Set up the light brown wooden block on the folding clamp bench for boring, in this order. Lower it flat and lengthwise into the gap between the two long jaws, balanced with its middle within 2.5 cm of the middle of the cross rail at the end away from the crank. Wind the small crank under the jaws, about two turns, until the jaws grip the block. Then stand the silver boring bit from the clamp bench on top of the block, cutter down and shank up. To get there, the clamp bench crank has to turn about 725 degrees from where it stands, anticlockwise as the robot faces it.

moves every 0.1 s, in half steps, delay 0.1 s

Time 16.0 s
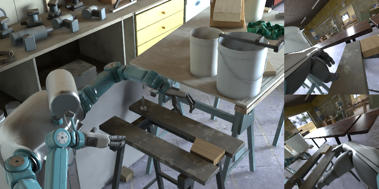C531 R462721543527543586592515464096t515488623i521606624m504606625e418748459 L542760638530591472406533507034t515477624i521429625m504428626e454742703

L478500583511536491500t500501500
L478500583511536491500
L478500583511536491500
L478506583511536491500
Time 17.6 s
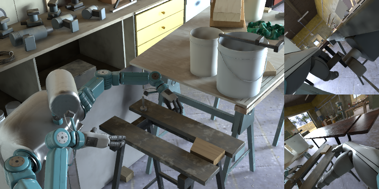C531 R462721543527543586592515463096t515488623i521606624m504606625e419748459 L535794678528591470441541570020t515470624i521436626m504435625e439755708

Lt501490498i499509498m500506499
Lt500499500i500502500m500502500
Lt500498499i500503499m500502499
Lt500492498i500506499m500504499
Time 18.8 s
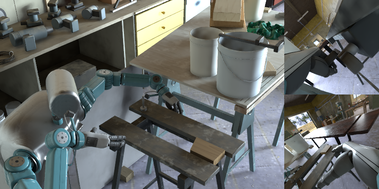C531 R462721543527543586592515463096t515488623i521606624m504606625e419748459 L535797678528591470441541570000t515460625i521448626m504447625e440754708

Lt502477490i499516493m501508496
Lt502483493i499512495m501505498
Lt501493498i498506498m500501500
L500500500
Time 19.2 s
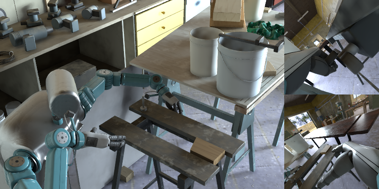C531 R462721543527543586592515463096t515488623i521606624m504606625e419748459 L536797678528591470441541570000t515454623i525451625m504451624e440754708

L500498500t503483492i497513494m500505497
L499486502t505471485i497522489m501509495
L497474503t505471484
L494462507502500501500t506473485m501509495
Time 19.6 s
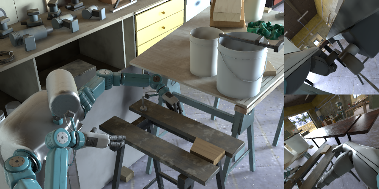C531 R462721543527543586592515463096t515488623i521606624m504606625e419748459 L535796678527591470441540570000t514453623i522450625m504451624e440754708

L486456513503500503500i497521489
L474458524505500504500
L465464534508500507500
L455482541510500509500t505474486
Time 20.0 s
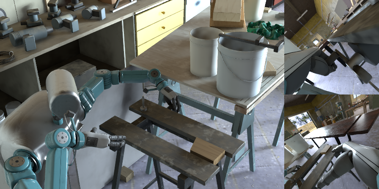C531 R462721543527543586592515463096t515488623i521606624m504606625e419748459 L533788680527592472440538570000t514453622i522450625m505450625e437754708

L449506547511500512500
L447534547511500512500t505475486
L453550540512502510500t505475486
L461562534510502507500
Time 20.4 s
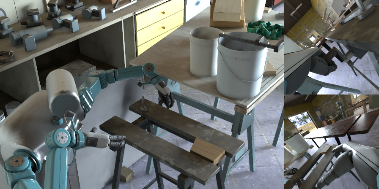C531 R462721543527543586592515463096t515488623i521606624m504606625e419748459 L523788689520596480437528572000t514452622i522450625m505450625e431756709

L469570526507500506500
L481574515505500504500
L495574503
L512566489498500499500
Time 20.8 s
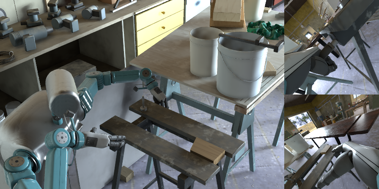C531 R462721543527543586592515463096t515488623i521606624m504606625e418748459 L517802694515598485436521574000t514452622i522451625m505450625e427757710

L523554480495500496500t504480490i497516492m499508496
L534538468493500494500t502488494i498510496m498504498
L543522459492500491500t501496497i499505498m499501499
L551496453490500491500t501504500i500500501m500498501
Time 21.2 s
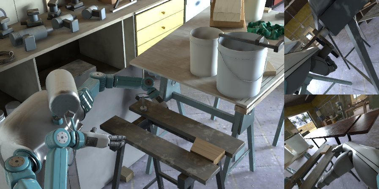C531 R462721543527543586592515463096t515488623i521606624m504606625e419748459 L520814691517597482437525573000t513452622i522451625m503451625e431758709

L556474450490500491500m500498501e543476494
L550460458492500491500t500502500e541472495
L544448463492500493500i501500500e533478495
L534432470492500493500e520486497
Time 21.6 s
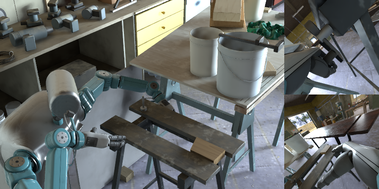C531 R462721543527543586592515463096t515488623i521606624m504606625e419748459 L530811682524594475439535571000t513457622i522450625m503449625e438756708

L524424482495500494500
L507422496499500498500t501493498i499504499m500502499
L494426505t503480492i498512495m501507497
L482438518503500503500t505470485i497519490m501510494
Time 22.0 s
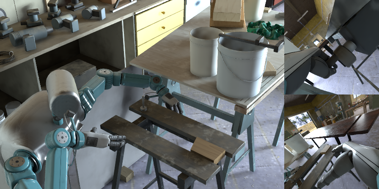C531 R462721543527543586592515463096t515488623i521606624m504606625e419748459 L535797678528591471441540570000t513459623i523450626m503449625e440754708

L469450528507500506500t504470485i495522489m501509495
L463470535508500507500t504475487
L465488534508500507500t505477488i499523488
L471502529507500506500t506478489
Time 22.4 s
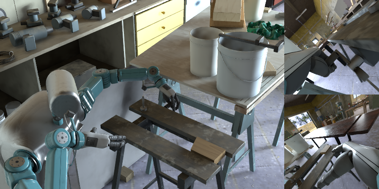C531 R462721543527543586592515463096t515488623i521606624m504606625e419748459 L531786682525593474439536571000t512451621i520449625m502452624e436754709

L474512526505502506500
L485510514503502503500t507476487i498521489m503509495
hold
hold
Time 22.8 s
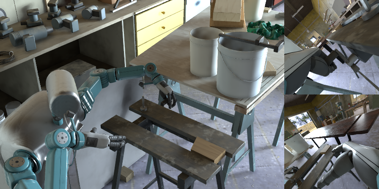C531 R462721543527543586592515463096t515488623i521606624m504606625e419748459 L527785685522595477438532572000t512450621i521451625m502451624e434754709

hold
L491512508
L488514511
L486516513502500501500
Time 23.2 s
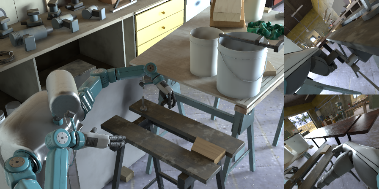C531 R462721543527543586592515463096t515488623i521606624m504606625e419748459 L527785686522595478438531572000t514450621i522451625m504451624e434754709

L483518514501500502500
L481520515
L480522517501502502500
L480526519
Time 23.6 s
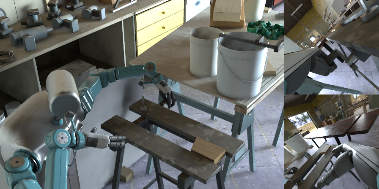C531 R462721543527543586592515463096t515488623i521606624m504606625e419748459 L526785686521595478437530572000t514450621i522449625m504451624e433754709

L499500502498500499500
hold
Lt505477487i496521489
hold
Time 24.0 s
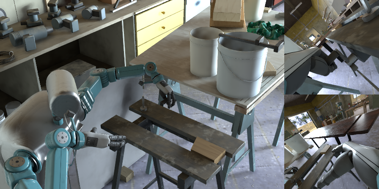C531 R462721543527543586592515463096t515488623i521606624m504606625e419748459 L526785686520596479437529572000t514450621i522451625m504451624e434753709

hold
Li496519490
L497502503
L494506505501500498500
L492510506501502498500
L490512507501502498500t505476487
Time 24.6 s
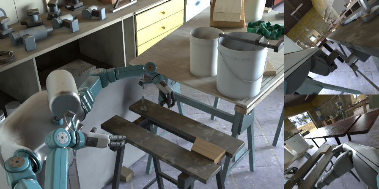C531 R462721543527543586592515463096t515488623i521606624m504606625e419748459 L526785686521595478437530571000t514450621i522451625m504451624e433753709

L487516509501502498500
L484518512i496520490
L482520513t505478487i496521489
L478520517502502501500
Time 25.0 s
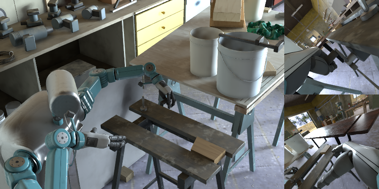C531 R462721543527543586592515463096t515488623i521606624m504606625e419748459 L526785686522595479438531572000t514449621i523449625m504450625e433754710

L499500502500500500500
hold
hold
Lt506477486i497520490
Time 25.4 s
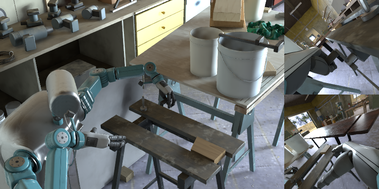C531 R462721543527543586592515463096t515488623i521606624m504606625e419748459 L526785686521596479437529572000t514449621i522450625m504450625e433753709

hold
hold
L500500500500500500500
hold
hold
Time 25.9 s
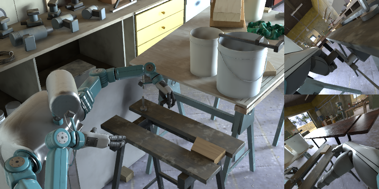C531 R462721543527543586592515463096t515488623i521606624m504606625e419748459 L526785686522595479437530572000t514449621i522450625m504450625e433753709

hold
L500500500500500500500
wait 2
Lt505477486i498519491
Lt503483490i498514494m500507497
Lt500495496i501504499m500502499
Lt499502498i504499501m499498501
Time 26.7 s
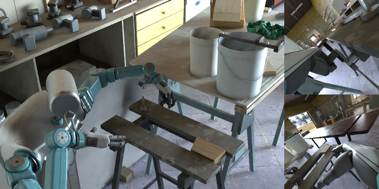C531 R462721543527543586592515463096t515488623i521606624m504606625e419748459 L526785686522595479437530571000t512450621i520449626m503450625e433753710

Lt499503498i505498501m500497501
Lt498504499i502496501m499496501
Lt498505500i502495501m499496501
Lt498508501i500496499m500493500
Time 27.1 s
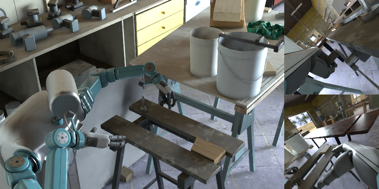C531 R462721543527543586592515463096t515488623i521606624m504606625e419748459 L527785686522595480437530571000t513452619i524444627m502448625e433753709

Lt500515503i498490498m501489500
Lt501515503i497488498m501490500
Lt502511503i498493499m501493500
Lt502506502m501497500
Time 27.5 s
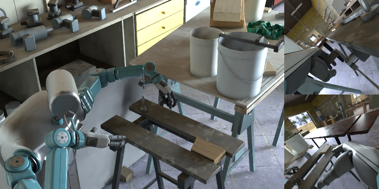C531 R462721543527543586592515463096t515488623i521606624m504606625e419748459 L526785686522595479437530571014t512466621i523436626m502438625e433753710

hold
L500498500t501504501i499498500m501497500
L497490503t501507501i499495500m501494500
L491480508499502498500t501505501
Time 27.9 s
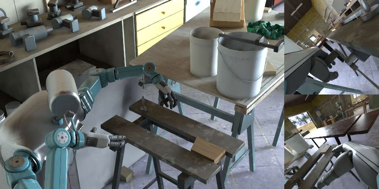C531 R462721543527543586592515463096t515488623i521606624m504606625e419748459 L526785686522595479437530571024t514472623i522433626m504434625e433753710

L488464511
L488450513
L485444510
L481444507
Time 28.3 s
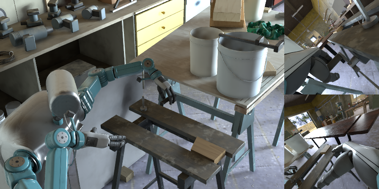C531 R462721543527543586592515463096t515488623i521606624m504606625e419748459 L524777688523595479438531572034t515477624i521429626m504429625e432753710

L476444497499498502500
L470444489
L458442471499496502500
L446440455499494502500e474512503
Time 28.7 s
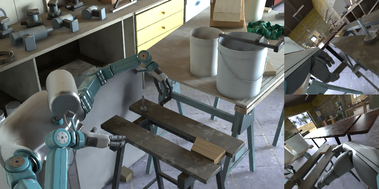C531 R462721543527543586592515463096t515488623i521606624m504606625e419748459 L519766688522595479437531571034t515477624i521429626m504429625e430752710

L438442442499492502500
L434444435499492502500
L430446432499492504500
L430446432499492504500
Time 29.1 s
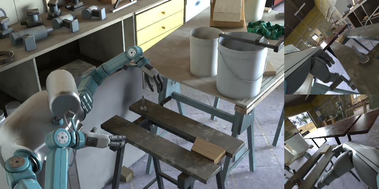C531 R462721543527543586592515463096t515488623i521606624m504606625e419748459 L507753677523595480433530568034t515477624i521429626m504429625e423754711

L439452438499494504500e500500500
L448460449499496502500
L466472465499496502500
L479484479
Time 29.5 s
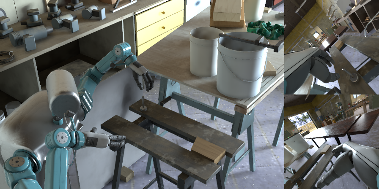C531 R462721543527543586592515463096t515488623i521606624m504606625e419748459 L494743664522596482429529564034t515477624i521429626m504429625e422754711

L490492491
hold
hold
hold
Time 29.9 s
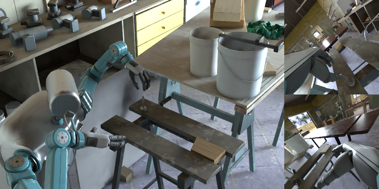C531 R462721543527543586592515463096t515488623i521606624m504606625e419748459 L491741661522596482428528563034t515477624i521429626m504429625e422754711

L501508498
L501518498
L500532500
L498544499
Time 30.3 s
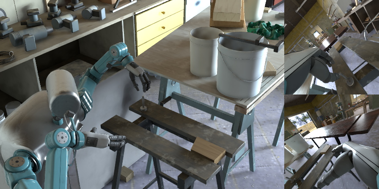C531 R462721543527543586592515463096t515488623i521606624m504606625e419748459 L491743661521596482428528563034t515477624i521429626m504429625e421754711

L498550499
L500548500t500496500i500504500m500503500
L500536500t500494500i500506500m500505500e482520497
L500524500t500498500i500503500m500502500e490516497
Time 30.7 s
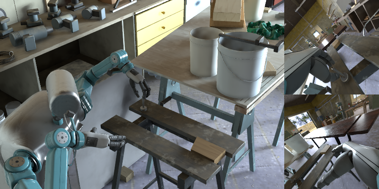C531 R462721543527543586592515463096t515488623i521606624m504606625e419748459 L491753661521596482428528563030t515476624i521431626m504430626e414757710

L500512500t501495499i500503499m500502499e494506498
Lt500499500i500501500m500502500
Lt500497500i500503500m500502500
Lt500500501i500501500
Lt500496500i500505500m500505500
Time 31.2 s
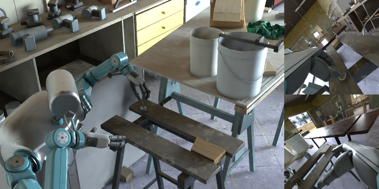C531 R462721543527543586592515463096t515488623i521606624m504606625e419748459 L491755661521596482428528563022t515471624i521435625m504434625e413759710

Lt500496500i500505500
Lt500495500m500505500
Lt500495500i500505500m500505500
Lt500495500i500505500m500505500
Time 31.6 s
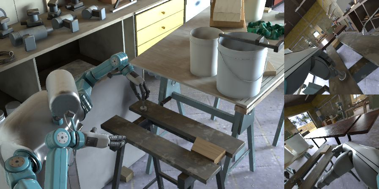C531 R462721543527543586592515463096t515488623i521606624m504606625e419748459 L491755661521596482428528563012t515467625i521440625m504439625e413759710

Lt500495500i500505500m500505500
Lt500495500i500506500m500506500
Lt500495500i500506500m500506500
Lt500497499i500502499m500501499
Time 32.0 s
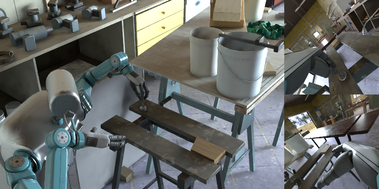C531 R462721543527543586592515463096t515488623i521606624m504606625e419748459 L491755661521596482428528563002t515462625i521446626m504444626e413759710

Lt500494497i499503498m500501498
Lt501490495i499506496m500503497
Lt501491497i500502498m500503498
Li500502498m500505498
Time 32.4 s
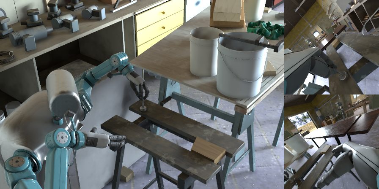C531 R462721543527543586592515463096t515488623i521606624m504606625e419748459 L491755661521596482428528563000t515460624i521450625m504444625e413759710

Li500503499m500505499
hold
hold
hold
